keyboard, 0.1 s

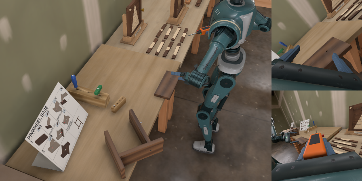R 508 1264 1892, -91 1 -41, -41 0 91, 42. L 256 1347 1478, -80 27 53, 52 76 39, 110. Base. Camera 2240, -1 71 71, 100 2 0

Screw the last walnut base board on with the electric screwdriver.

R> x10 L> d3 f1 w1 k1 e2 j3
